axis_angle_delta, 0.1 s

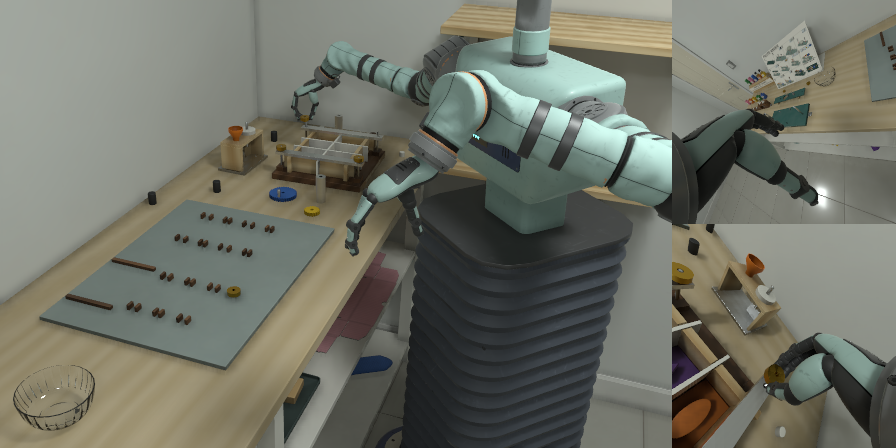R 134 -796 107, 0 0 -100, 82 -57 0, 17, tips 13 24 104, 20 55 106, 5 52 105. L 484 315 361, 0 0 -100, -100 0 0, 81, tips 13 10 103, 18 -89 104, 3 -90 105. Base. Camera 898 1032 828, -38 -79 -48, -91 42 2

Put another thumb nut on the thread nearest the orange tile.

right position: -0.6 -0.5 -0.2; rotation: 0.77 -0.64 0.00 1.5; gripper: 0.2; thumb: 0.3 2.5 -1.0; index: -0.3 -1.8 -0.6; middle: 0.0 -0.7 -0.3
left position: 0.0 0.0 0.0; rotation: -0.95 0.29 0.06 0.1
base: 0.0 0.0 0.0
